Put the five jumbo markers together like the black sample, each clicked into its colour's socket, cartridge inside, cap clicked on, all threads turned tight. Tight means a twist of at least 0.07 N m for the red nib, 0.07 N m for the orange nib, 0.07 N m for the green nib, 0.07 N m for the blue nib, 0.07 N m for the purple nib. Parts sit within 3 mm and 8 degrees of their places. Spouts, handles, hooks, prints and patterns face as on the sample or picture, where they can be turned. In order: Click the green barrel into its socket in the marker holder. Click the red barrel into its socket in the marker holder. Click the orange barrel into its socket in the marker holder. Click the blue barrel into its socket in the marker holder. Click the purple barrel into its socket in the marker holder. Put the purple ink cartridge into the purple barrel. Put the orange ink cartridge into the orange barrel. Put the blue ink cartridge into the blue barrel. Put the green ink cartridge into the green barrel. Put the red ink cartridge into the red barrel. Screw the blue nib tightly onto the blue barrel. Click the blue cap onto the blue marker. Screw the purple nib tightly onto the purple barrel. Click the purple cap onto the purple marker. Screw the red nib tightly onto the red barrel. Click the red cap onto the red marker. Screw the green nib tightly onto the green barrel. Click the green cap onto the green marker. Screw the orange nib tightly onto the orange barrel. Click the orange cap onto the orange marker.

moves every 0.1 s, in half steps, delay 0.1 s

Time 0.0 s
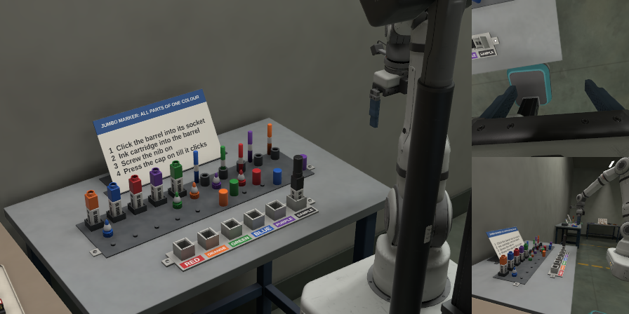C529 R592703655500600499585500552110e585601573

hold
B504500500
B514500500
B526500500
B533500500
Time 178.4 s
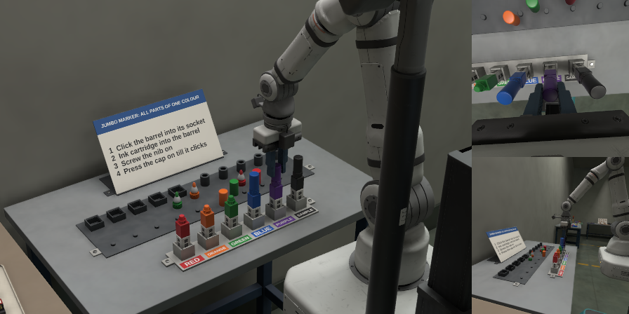C529 R521726632500600500581500559022e559601580

hold
R501530499
R501534499
hold
hold
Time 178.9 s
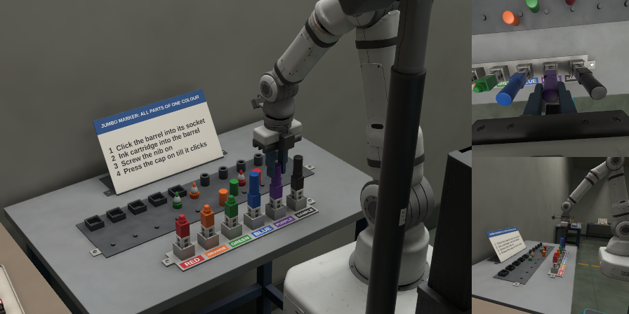C529 R521727632500600501581500559023e559601581

hold
R501514499
R501502499
R501498499
hold
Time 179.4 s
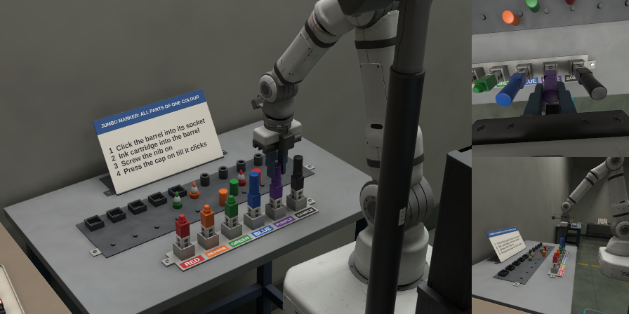C529 R521727632500600500581500559022e559601580

R501498499
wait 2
R500500500500498500513
hold
R500500500500500500500
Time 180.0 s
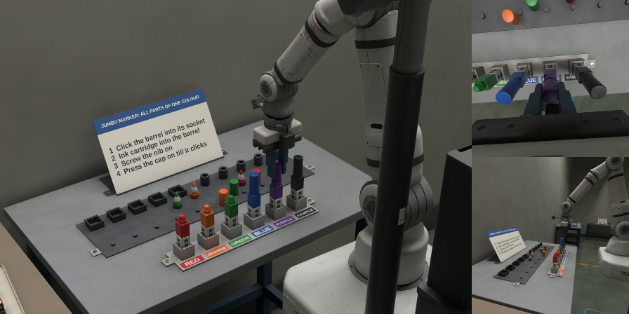C529 R521727632501600500580500559022e559601580

hold
hold
hold
R500490500
R500474500
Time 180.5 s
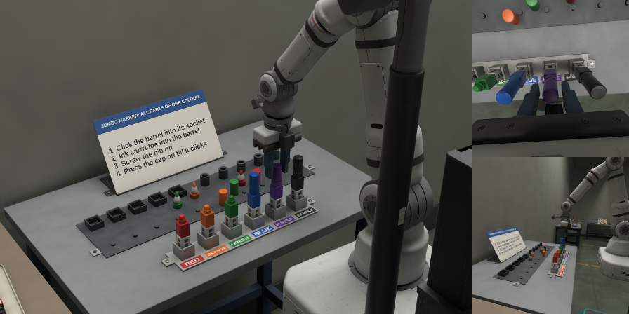C529 R521727632501600500581500559035e559601580

R500460500
R500458500
R500468500
hold
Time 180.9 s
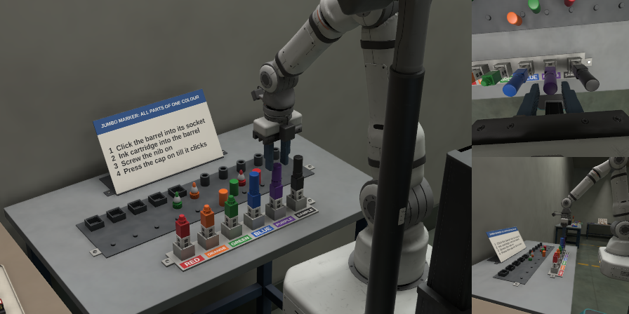C529 R521720632500600500581500559035e562599576

hold
hold
R500500500500500500471
hold
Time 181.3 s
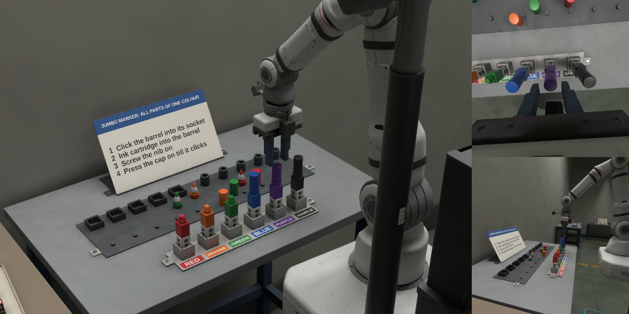C529 R521718632501600500581500559035e563599575

hold
hold
hold
hold
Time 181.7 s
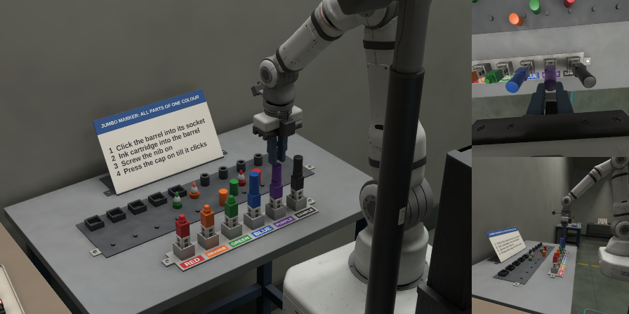C529 R521718632501600500581500559012e563599575

hold
hold
R500502500
R500504500
R500508500
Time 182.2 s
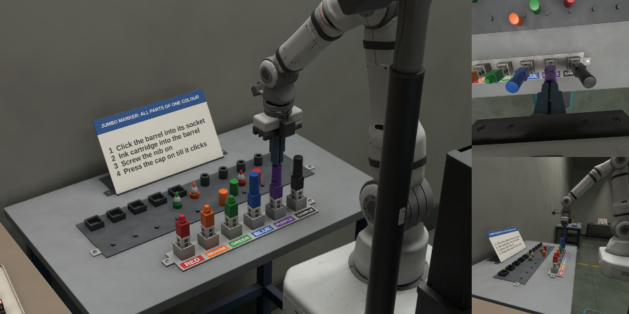C529 R521719632501600500581500559002e563599575

R500510500
R500510500
R500510500
R500512500
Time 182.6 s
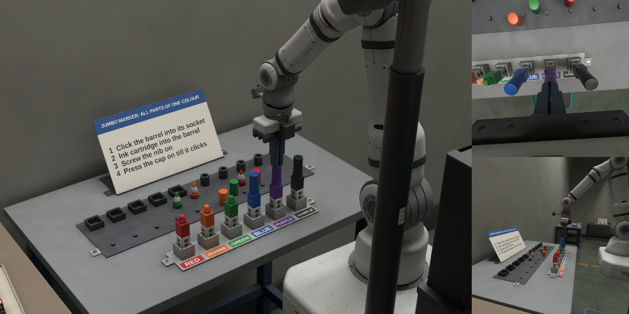C529 R521720632501600500581500559002e562599576

R500516500
R500520500
R500526500
R501528499
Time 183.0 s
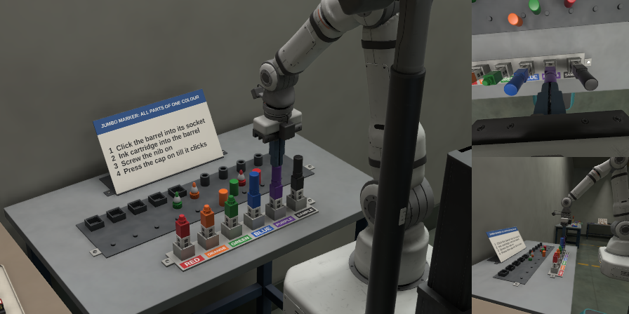C529 R521720632500600500581500559002e562599577

hold
hold
R501530499
R501532499
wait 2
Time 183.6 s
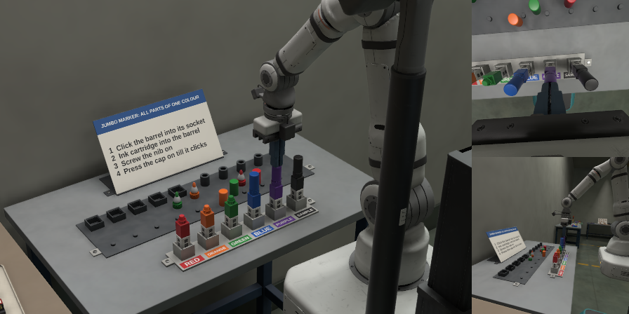C529 R521721632500600500581500559002e562599577

R501514499
R501496499
R500486500
R500478500
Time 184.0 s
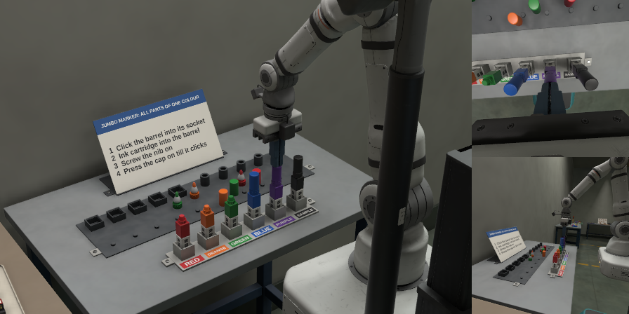C529 R521720632501600500581500559002e563599576

R500482500
hold
hold
hold
R497480506500492500500
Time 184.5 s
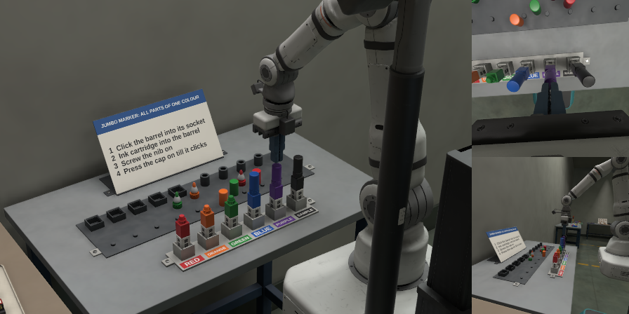C529 R521717632501600500581500559002e563599575

R492464514500480500500
R482470532500458500500
R475494545500438500532
R470516557500426500500
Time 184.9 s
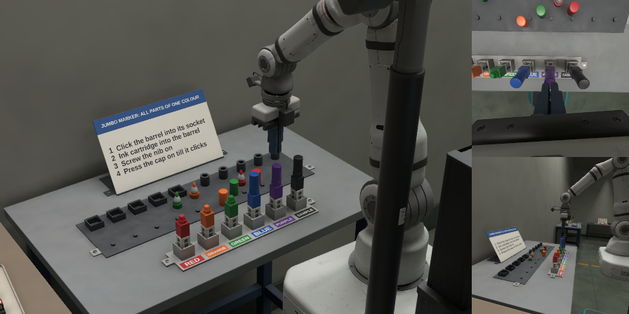C529 R519712635500600500572500570002e564599574

R469524558500424500500
R470530557500422500500
R468536555500422500500
R470540557501424501500
